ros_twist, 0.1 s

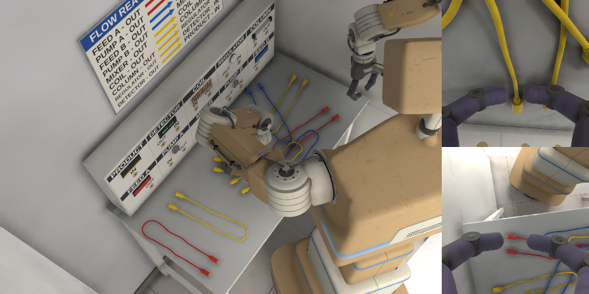R 364 -109 227, -19 -9 -98, -42 91 0, 22, tips 0 -20 130, 0 19 131. L 397 333 5, 27 37 -89, -81 59 0, 14, tips 0 16 129, 0 -14 129. Base. Camera -334 463 1390, 50 -8 -86, -30 -95 -9

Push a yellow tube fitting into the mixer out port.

right_twist: {linear: {x: 0.000, y: 0.000, z: 0.000}, angular: {x: 0.00, y: 0.00, z: 0.00}}
right_gripper: {position: 0.022}
right_thumb: {thumb_x: 0.000, thumb_y: 0.000, thumb_z: 0.000}
right_index: {index_x: 0.000, index_y: 0.000, index_z: 0.000}
left_twist: {linear: {x: 0.037, y: 0.054, z: -0.004}, angular: {x: 0.00, y: 0.00, z: 0.00}}
left_gripper: {position: 0.018}
left_thumb: {thumb_x: 0.000, thumb_y: 0.000, thumb_z: 0.000}
left_index: {index_x: 0.000, index_y: 0.000, index_z: 0.000}
cmd_vel: {linear: {x: 0.000, y: 0.000}, angular: {z: 0.00}}
